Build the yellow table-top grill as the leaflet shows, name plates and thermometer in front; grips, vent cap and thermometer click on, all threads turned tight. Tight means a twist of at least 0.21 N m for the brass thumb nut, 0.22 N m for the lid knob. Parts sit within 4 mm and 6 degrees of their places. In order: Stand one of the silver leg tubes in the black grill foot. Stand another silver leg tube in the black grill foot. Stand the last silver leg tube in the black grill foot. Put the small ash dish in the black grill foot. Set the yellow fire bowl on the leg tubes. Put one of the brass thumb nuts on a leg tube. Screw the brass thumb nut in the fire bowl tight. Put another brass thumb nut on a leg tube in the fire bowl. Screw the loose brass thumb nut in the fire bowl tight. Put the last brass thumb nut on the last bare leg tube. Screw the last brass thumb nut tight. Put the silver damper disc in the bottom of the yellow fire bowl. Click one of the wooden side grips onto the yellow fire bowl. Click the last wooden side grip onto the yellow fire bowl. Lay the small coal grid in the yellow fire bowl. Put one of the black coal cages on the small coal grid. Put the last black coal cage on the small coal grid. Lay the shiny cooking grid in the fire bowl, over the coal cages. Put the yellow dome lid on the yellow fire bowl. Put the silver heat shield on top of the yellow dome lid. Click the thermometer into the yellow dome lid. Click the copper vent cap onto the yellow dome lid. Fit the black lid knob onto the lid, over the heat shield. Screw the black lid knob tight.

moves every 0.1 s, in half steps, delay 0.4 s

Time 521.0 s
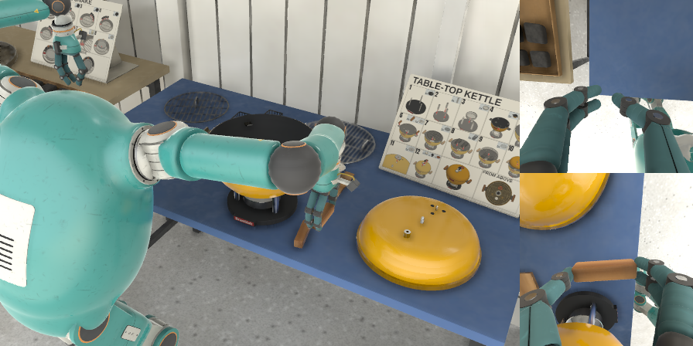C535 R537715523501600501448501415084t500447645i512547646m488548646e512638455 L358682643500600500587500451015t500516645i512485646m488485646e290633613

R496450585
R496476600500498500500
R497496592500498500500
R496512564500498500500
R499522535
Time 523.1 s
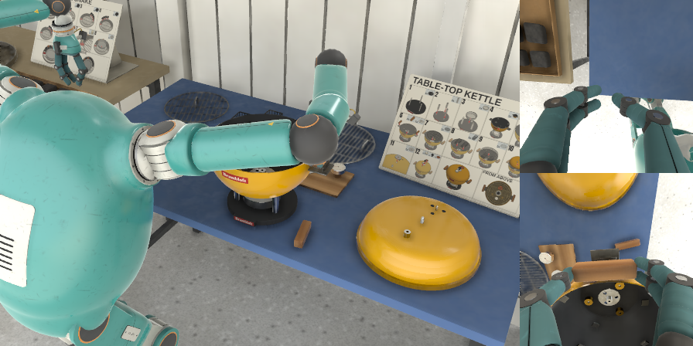C535 R539688547500600500450500414084t500447645i512547646m488548646e522635474 L358682643500600500587500451015t500516645i512485646m488485646e290634613

R503510497
R502510499
R500510500
R498510501
R500510500
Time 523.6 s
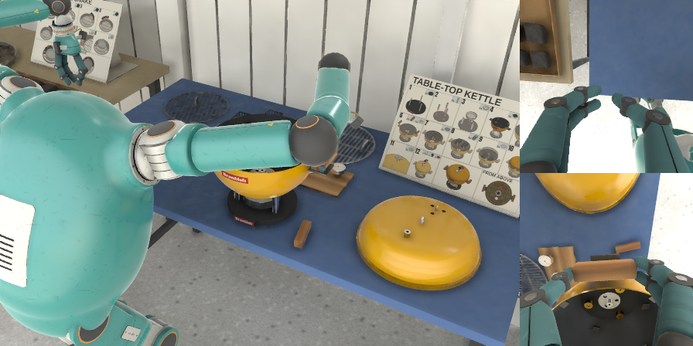C535 R540690546500600500450500414084t500447645i512547646m488548646e522635474 L358682643500600500587500451015t500516645i512485646m488485646e290634613

R500510500
R500510500
R500512500
R500512500
R500500500
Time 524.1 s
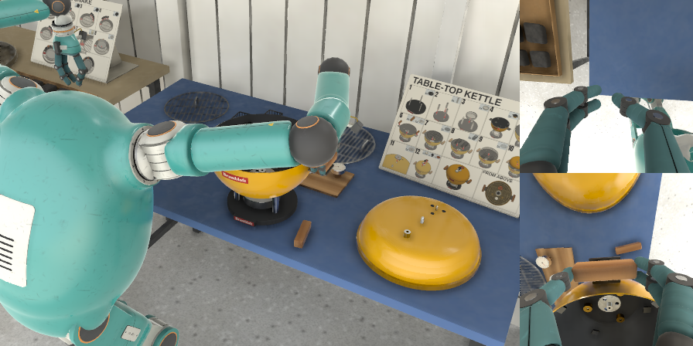C535 R540693545500600500450500414084t500447645i512547646m488548646e522635473 L358682643500600500587500451015t500516645i512485646m488485646e290634613

hold
hold
R500500500
hold
hold
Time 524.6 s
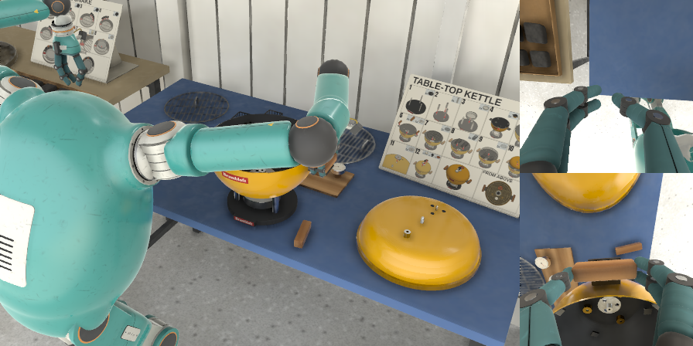C535 R540694545500600500450500414084t500447645i512547646m488548646e522635473 L358682643500600500587500451015t500516645i512485646m488485646e290634613

R500504500
R500508500
R500510500
R500514500
R500518500
R500520500
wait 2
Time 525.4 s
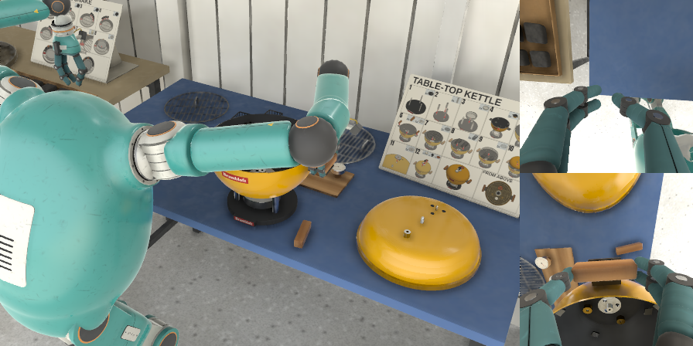C535 R540694545500600500450500414084t500447645i512547646m488548646e522635473 L358682643500600500587499451015t500516645i512485646m488485646e290634613

R502512499
R502506499
R501500502
R501496502
R500496500
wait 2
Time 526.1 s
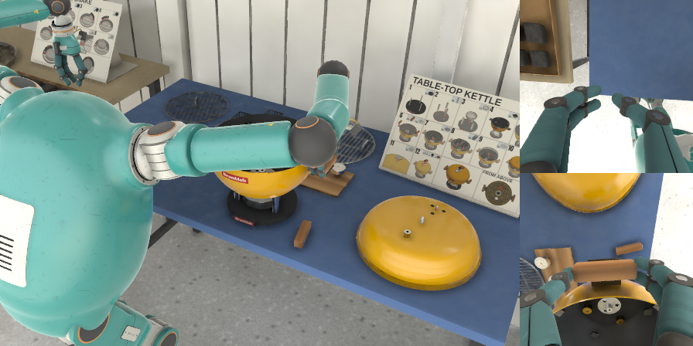C535 R540694545500600500450500414084t500447645i512547646m488548646e522635473 L358682643500600500587499451015t500516645i512485646m488485646e290634613

Rt500516500i500487500m500487500
R501498502t500499500i500499500m500499500
Rt500499500i500501500m500501500
Rt500498500i500502500m500502500
R500500500t500497500i500503500m500503500
R500498500t500494500i500508500m500508500
R500484500t500488500i500516500m500516500
R499468498501498502500i500513500m500513500
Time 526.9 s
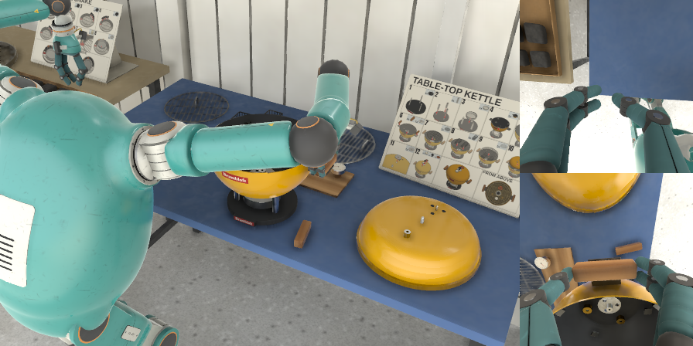C535 R540694545500600500449500414087t500445645i512549646m488549646e522635473 L358682643500600500587500451015t500516645i512485646m488485646e290634613

R501456492503498503500t500494500m500507500
R502452477505496509500t500499500
R502468443512488524500t500501500
R503490408518482537500
R504512391519482544500
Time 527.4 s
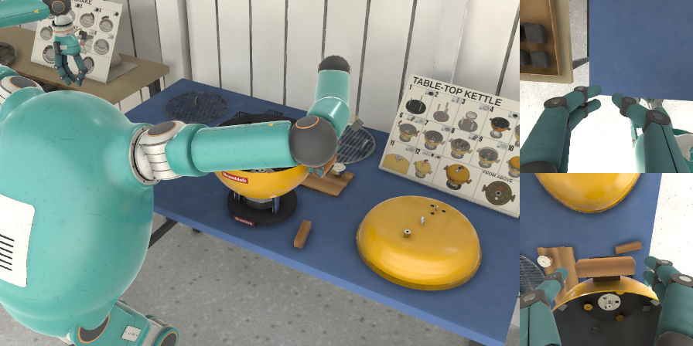C535 R540690545500600501450500413113t500434645i512564647m488564647e522635473 L358682643500600500587500451015t500516645i512485646m488485646e290634613

R504534400518482543500e471512451
R503568429513486531500e484514472
R502596462507492518500e496506493
R500610484e507506505
R499612498
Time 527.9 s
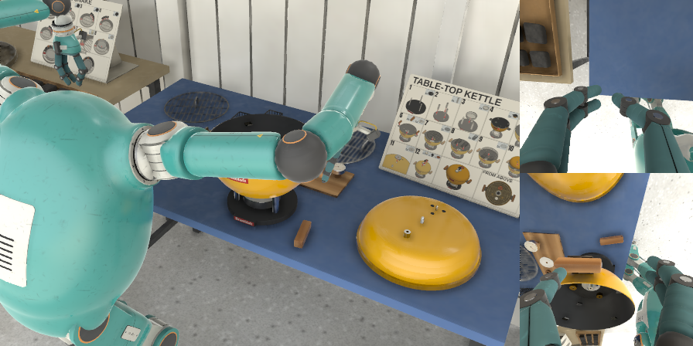C535 R540684527475596511460500408115t500433645i512565647m488566647e515635459 L358682643500600500587499451015t500516645i512485646m488485646e290634613

R495610507
R488604513
R475580535
R460556552
R462536548
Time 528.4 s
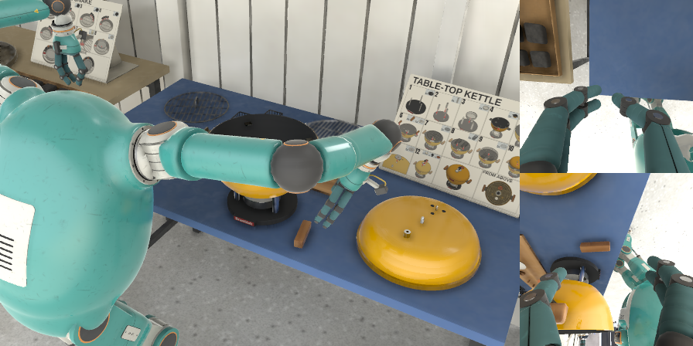C535 R540709517458590515467500406115t500433645i512565647m488566647e514638458 L358682643500600500587500451015t500516645i512485646m488485646e290633613

R473520533
R486508517500502500500
hold
R500500500
hold
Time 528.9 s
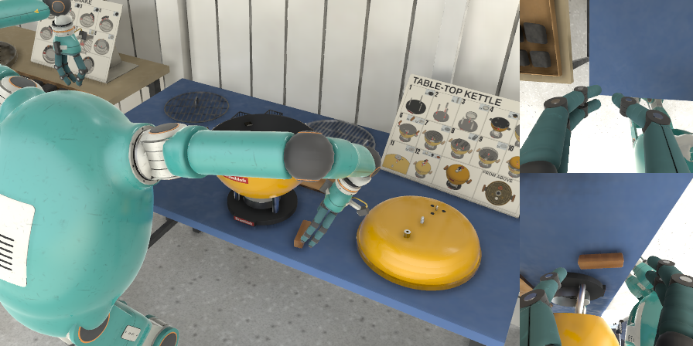C535 R533729527459590514467500406115t500433645i512565647m488566647e520639466 L358682643500600500587500451015t500516645i512485646m488485646e290633613

R500502500t500505500i500496500m500496500
R494512502i500495500m500495500
R488524505t500505500i500495500m500495500
R485530505i500495500m500495500
R487530503t500502500i500495500m500495500
R488526502t500502500i500495500m500495500
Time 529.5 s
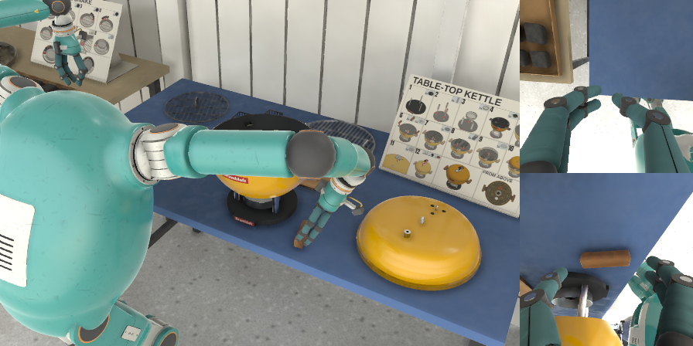C535 R531731529459590515466500406110t500436645i512563647m488563647e520639468 L358682643500600500587500451015t500516645i512485646m488485646e290633613

R490520503t500503500i500495500m500495500
R494512502t500503500i500495500m500495500
Rt500504500i500495500m500495500
Rt500504500i500495500m500495500
Rt500504500i500495500m500495500
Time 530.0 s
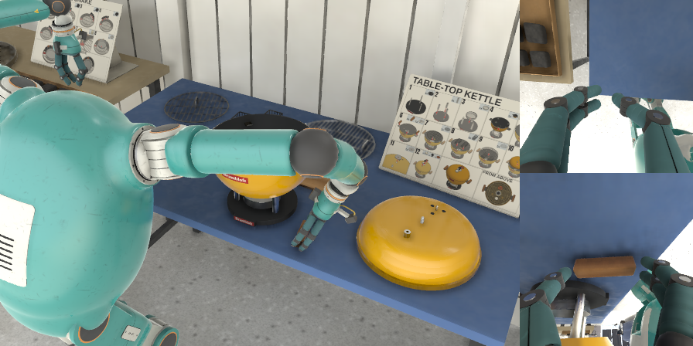C535 R527738530459590515466500406098t500441645i512556646m488556646e522640471 L358682643500600500587500451015t500516645i512485646m488485646e290633613

Rt500504500i500495500m500495500
hold
Rt500516500i500488500m500488500
Rt500527499i500480499m500480499
Rt500530498i500478499m500478499
Rt500532497i500475498m500475498
Rt500532496
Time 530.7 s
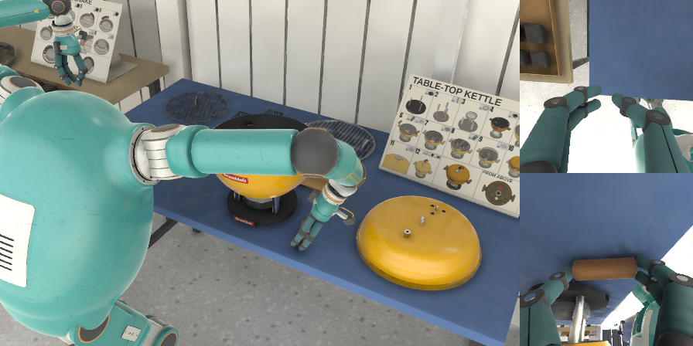C535 R527739530459590515466500406087t500445645i512549646m488549646e523640471 L358682643500600500587500451015t500516645i512485646m488485646e290633613

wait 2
R505484493
R511470485
R521466469
R529464457
R534448453e475496458
R532426457e471498454
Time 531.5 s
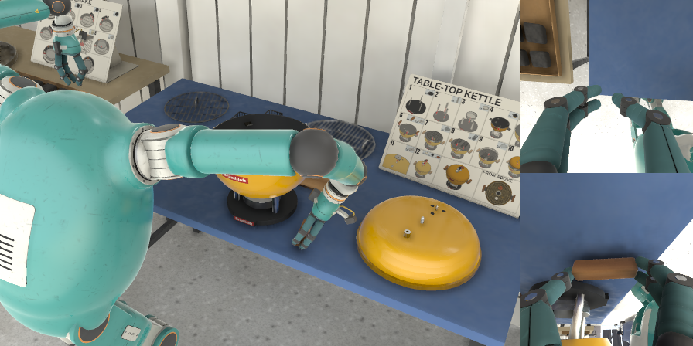C535 R527738530459590515466500406084t500447645i512548647m488548647e522640470 L358682643500600500587500451015t500516645i512485646m488485646e290633613

R518404474e471496457
R505388490e474492467
R500382500e479494476
R497382503e487498485
R489384512e494500492
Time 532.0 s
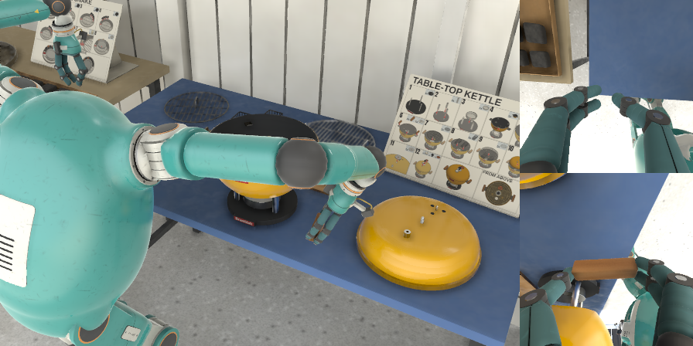C535 R535722518459590515466500406084t500447645i512548647m488548647e516638460 L358682643500600500587500451015t500516645i512485646m488485646e290634613

R475394524e501500502
R451422547500502503500
R429452568500504503500
R417478579498504501500
R414492581500504500500
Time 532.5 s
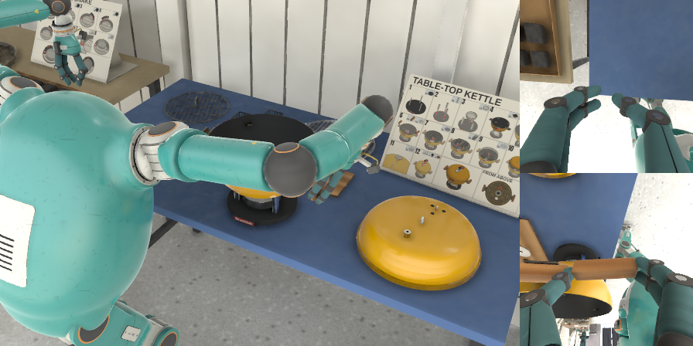C535 R534690519460590515466500406084t500447645i512548647m488548647e510637453 L358682643500600500587500451015t500516645i512485646m488485646e290634613

R413498582501506502500
R413500582501506502500
R413500582501506502500
R414500581500506500500
R414502581500506500500
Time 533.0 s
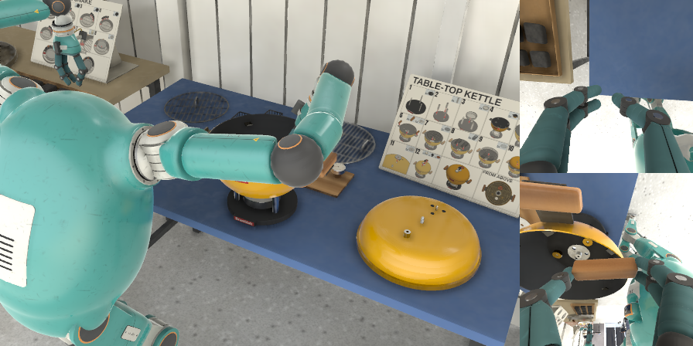C535 R514681539460590516462500407084t500447645i512548647m488548647e514636458 L358682643500600500587500451015t500516645i512485646m488485646e290634613

R414502581501506502500
R413500582501506502500e525488597
R414500584e517480606
R414500581500504500500
R416502580500506500500
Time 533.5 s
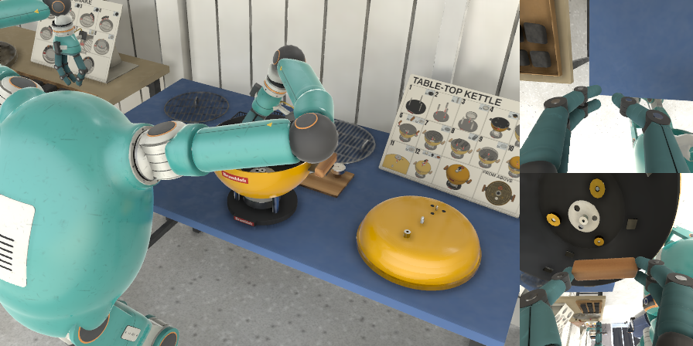C535 R490681561461590518457500410084t500447645i512548647m488548647e522634475 L358682643500600500587500451015t500516645i512485646m488485646e290634613

R420506576503506500500
R429514568503506500500
R452524546
R477530522
R492522506e498500510
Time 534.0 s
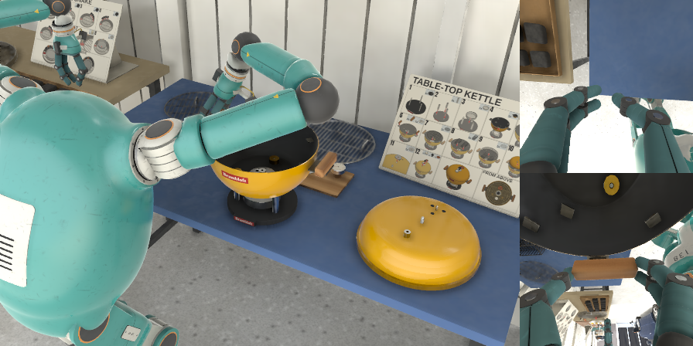C535 R466681584462590520453500412084t500447645i512548647m488548647e526630505 L358682643500600500587500451015t500516645i512485646m488485646e290634613

hold
hold
hold
R503500500
R504502499
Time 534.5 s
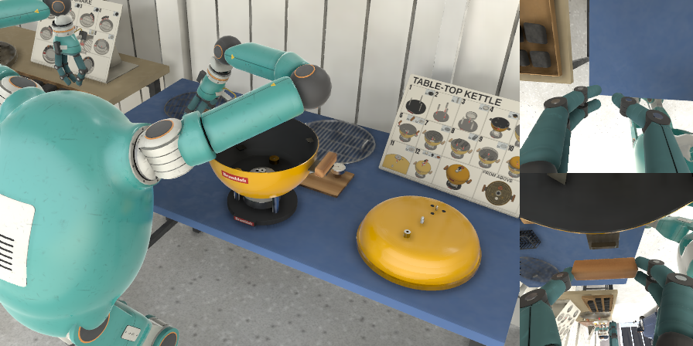C535 R457686592462590522452500413084t500447645i512548647m488548647e524630521 L358682643500600500587500451015t500516645i512485646m488485646e290634613

R507504496501502502500
R509506495
R509506495
R507506496500500503500
R507506496
R507506496501502502500
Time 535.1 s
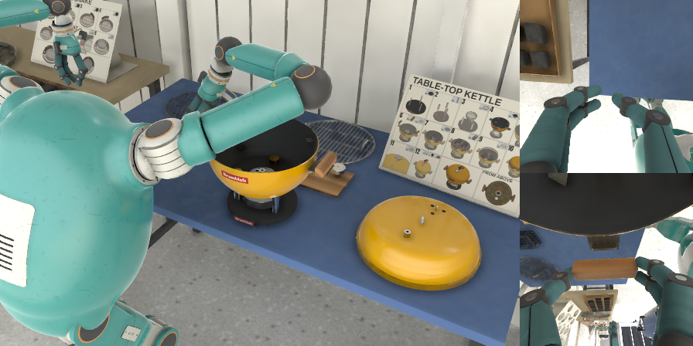C535 R458687592461590522451501413084t500447645i512548647m488548647e525630519 L358682643500600500587500451015t500516645i512485646m488485646e290633613

R506508495
R505508496501500502500
R503510500
R500510500
R500510500
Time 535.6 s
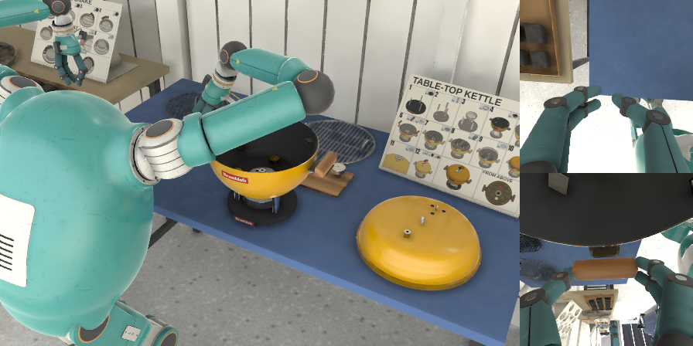C535 R460689591460589523450500413084t500447645i512548647m488548647e526632516 L358682643500600500587500451015t500516645i512485646m488485646e290633613

R500510500
R500512500
R500512500
R500510500
R500510500
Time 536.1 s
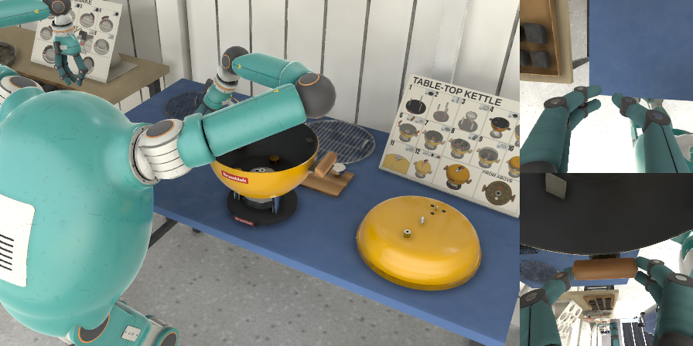C535 R461691591460588524450500413084t500447645i512548647m488548647e526633515 L358682643500600500587500451015t500516645i512485646m488485646e290633613

R500510500
R500500500
hold
hold
hold
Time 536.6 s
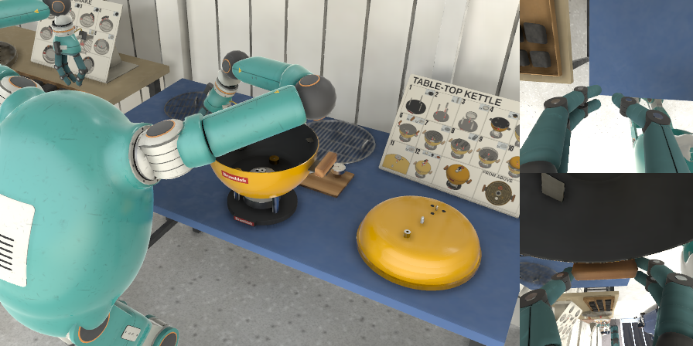C535 R461694591459588524450500413084t500447645i512548647m488548647e526634516 L358682643500600500587500451015t500516645i512485646m488485646e290633613

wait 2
R502504499
R502508499
R500510500
R500514500
R500516500
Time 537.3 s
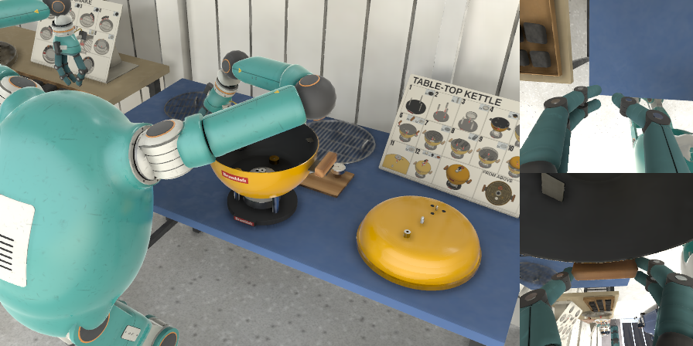C535 R461694591460588524450500413084t500447645i512548647m488548647e526634516 L358682643500600500587500451015t500516645i512485646m488485646e290633613

R500520500
hold
hold
R502512499
R502506499
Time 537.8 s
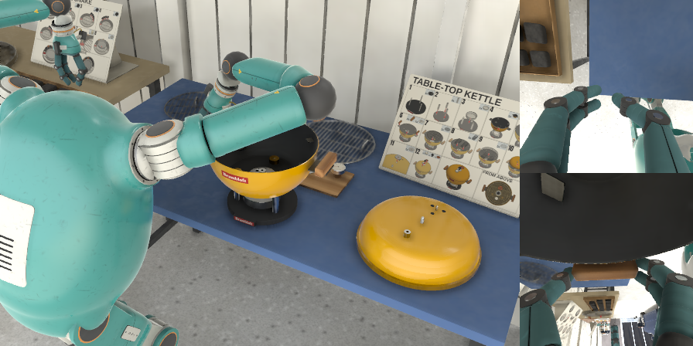C535 R461695591459588524450501413084t500447645i512548647m488548647e526635516 L358682643500600500587500451015t500516645i512485646m488485646e290633613

R502500499
R502496499
hold
hold
Rt500524499i500481499m500481499
R500500500t500508500i500493500m500494500
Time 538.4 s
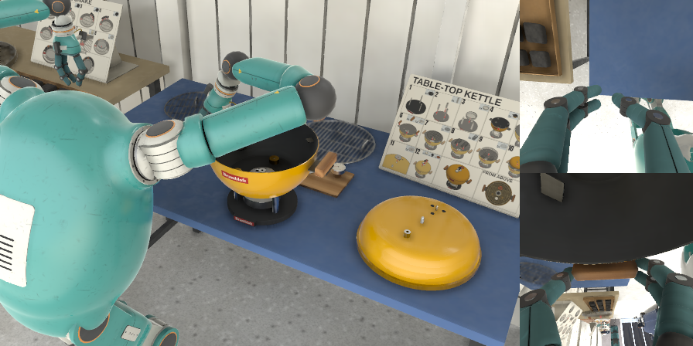C535 R461694591459588524450500413084t500447645i512548647m488548647e526635516 L358682643500600500587500451015t500516645i512485646m488485646e290634613

Rt500499500i500501500m500501500
Rt500498500i500502500m500502500
Rt500498500i500503500m500503500
R502498499t500497500i500504500m500504500
R502486499t500493500i500509500m500509500
R500470500t500495500i500507500m500507500
R498460501
R498458501t500500501
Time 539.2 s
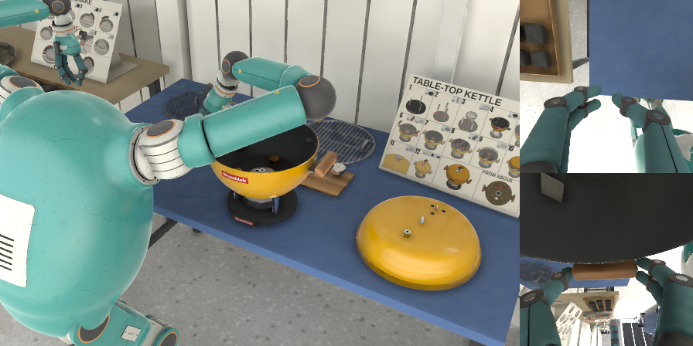C535 R461694591460588523450500413089t500444645i512551647m488551647e526634516 L358682643500600500587500451015t500516645i512485646m488485646e290633613

R500460500
R500466500t500501500
R500482500
R500494500
hold
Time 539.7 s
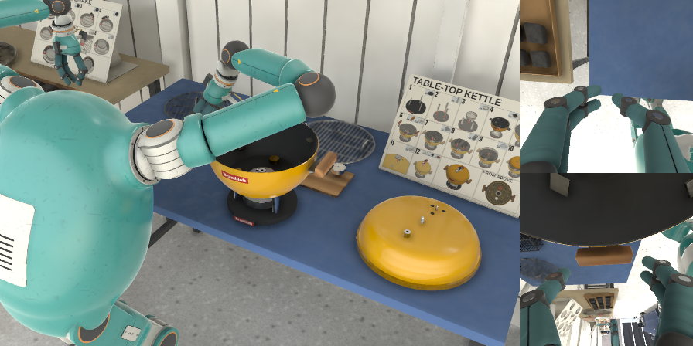C535 R461687590460588524450501413102t500439645i512558647m488558647e526632515 L358682643500600500587500451015t500516645i512485646m488485646e290633613

hold
B500500499
B502499492
B506498480
B511496465
B514494451
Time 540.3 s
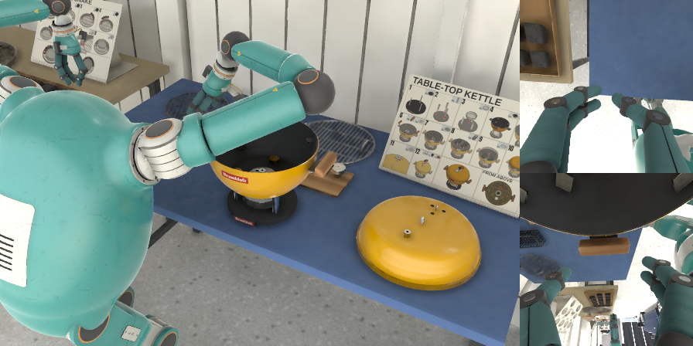C535 R461682590460588524450500413101t500440645i512558647m488558647e525631515 L358682643500600500587500451015t500516645i512485646m488485646e290633613

B517492441
B519491434
B520491430
B521491429
B520491431
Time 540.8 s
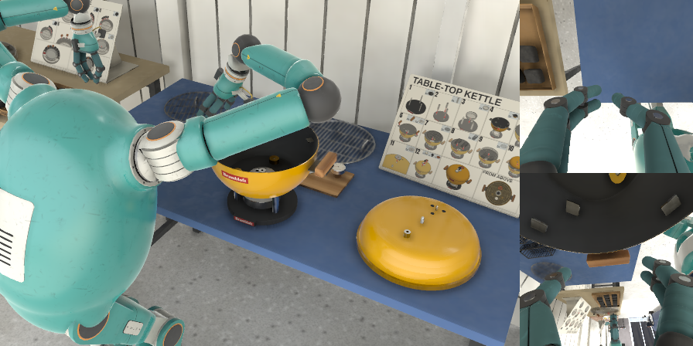C535 R471682586462588527442500419101t500440645i512558647m488558647e528631504 L374682648500600500582499442015t500516645i512485646m488485646e304633625

B518492436
B516493445
B513494456
B509496469
B504498483
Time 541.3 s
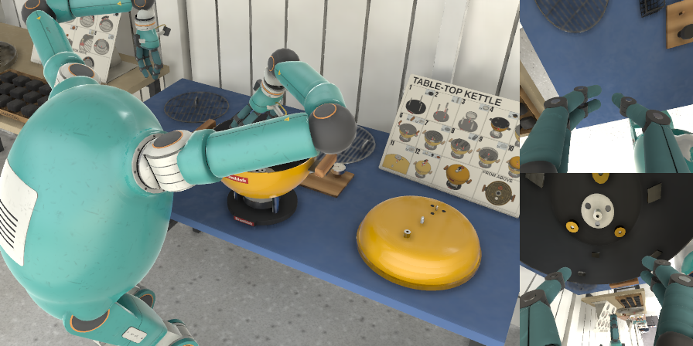C535 R497682568471588536423500437101t500440645i512558647m488558647e530631474 L420682654500600499564500423015t500516645i512485646m488485646e346633650

hold
hold
hold
hold
hold
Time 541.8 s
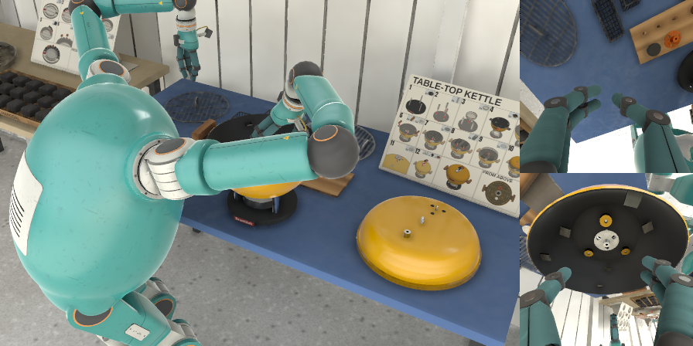C535 R509682555476588540414500449101t500440645i512558647m488558647e528631457 L446682651500600499552500414015t500516645i512485646m488485646e372633658

hold
hold
L499510521500492500500t500508500i500492500m500492500
L497520544500482500500
L496530569500472500500t500506500
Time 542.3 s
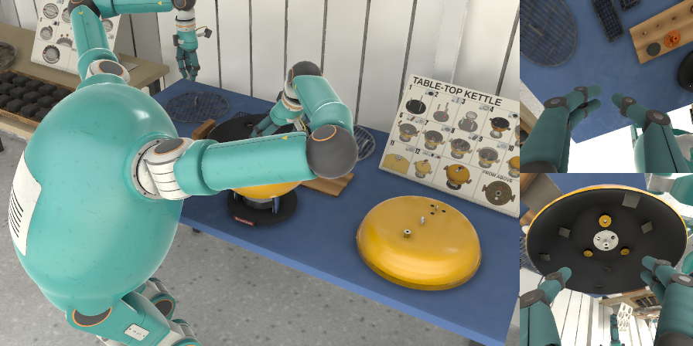C535 R509682555476588540414500449101t500440645i512558647m488558647e528631457 L445682651500600499552500414015t500516645i512485646m488485646e371633658

L493540587500466500500
L495548594500462500500
L494552596502462501500
L493556593502464501500
L494558592501464498500
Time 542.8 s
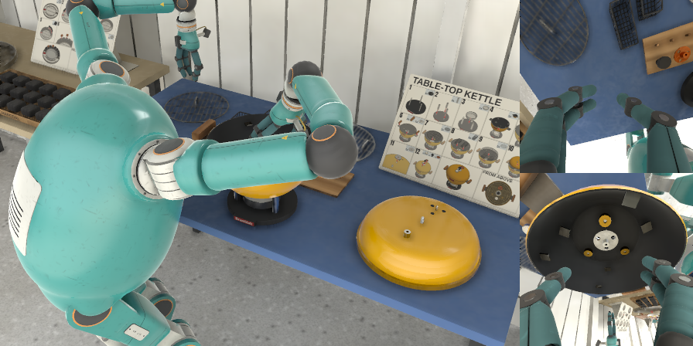C535 R509682555476588540414500449101t500440645i512558647m488558647e528631457 L444687663500600499565499424029t500524645i512478646m488478646e370633658

L495562590503464499500
L493566587502464501500
L497570584502466501500
L496570581503466499500
L496566575501470498500
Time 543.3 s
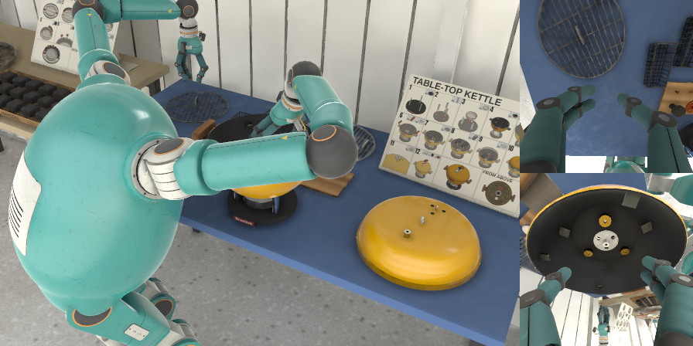C535 R509682555476588540414500449101t500440645i512558647m488558647e528631457 L443700686500600499585499448030t500524645i512477646m488477646e373637660

L497560567500474500500
L498546551502480501500
L499532532502486501500e521514506
L499516515
L502502505
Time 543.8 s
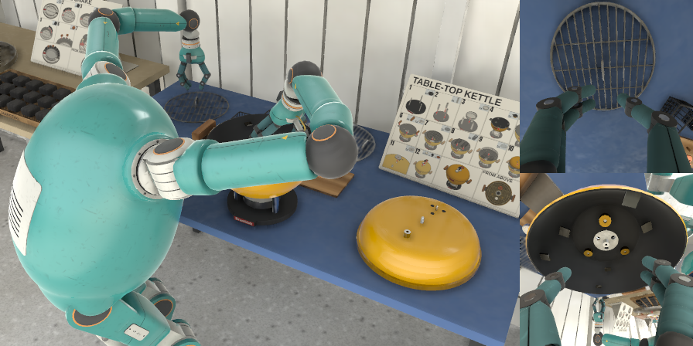C535 R509682555476588540414500449101t500440645i512558647m488558647e528631457 L441720710500600499598500479030t500524645i512477646m488477646e382647665

hold
hold
L501520496t500496500i500503500m500503500
L500538494501498498500t500495500i500504500m500504500
L500544494t500495500i500504500m500504500
L501534498500500500500t500495500i500504500m500504500
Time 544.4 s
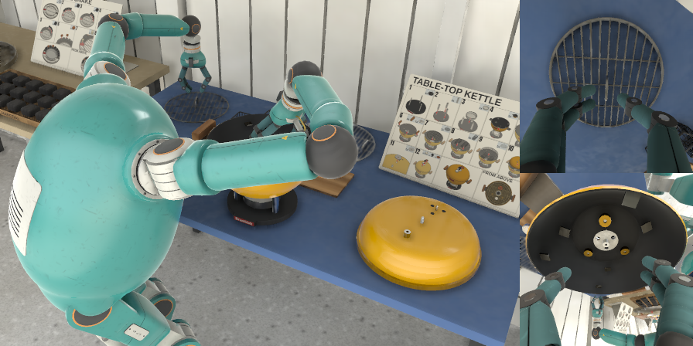C535 R509682555476588540414500449101t500440645i512558647m488558647e528631457 L440726717500600500599500488030t500524645i512477646m488477646e388652666

L500520500i500504500m500504500
Lt500499500i500500501m500500501
Lt500493498i500505499m500505499
L500500500t500499500i500502500m500502500
Lt500496499i500504499m500503499
